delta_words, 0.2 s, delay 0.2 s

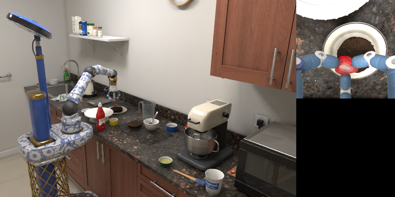R -308 743 2245, 0 100 -1, -20 1 98, 24, tips 0 -21 132, 17 10 133, -17 10 133. Base. Camera 871, 0 31 95, 100 -1 0

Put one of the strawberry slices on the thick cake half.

R near 1 close 4t500501499i497499499m502499499 B501519500
